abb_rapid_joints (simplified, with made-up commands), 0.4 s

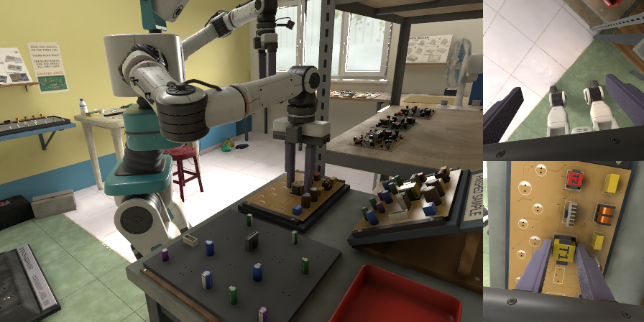R joints 49 70 -47 107 -102 97 -10, 415 -388 903, 0 0 -100, 66 -75 0, 37. L joints 119 17 -96 86 118 -95 69, 439 39 1119, 0 0 -100, 0 -100 0, 128. Torso joints 374. Base. Camera 170 -1041 1217, 14 93 -34, 99 -16 -4
T_ROB_R: MoveAbsJ [48.8,69.6,-47.0,107.0,-101.9,97.4,-10.2], v10, fine, tool0;
T_ROB_R: g_MoveTo 37.4;
T_ROB_L: MoveAbsJ [119.1,16.7,-95.9,86.2,117.5,-94.6,69.1], v10, fine, tool0;
T_ROB_L: g_MoveTo 128.0;
Set_torso [373.8];
Set_base [0.0,0.0,0.0];

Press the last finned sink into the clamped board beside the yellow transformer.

T_ROB_R: MoveAbsJ [50.8,75.0,-44.2,109.2,-96.6,100.4,-21.4], v150, fine, tool0;
T_ROB_R: g_MoveTo 39.7;
T_ROB_L: MoveAbsJ [119.2,16.7,-95.9,86.2,117.5,-94.6,69.2], v10, fine, tool0;
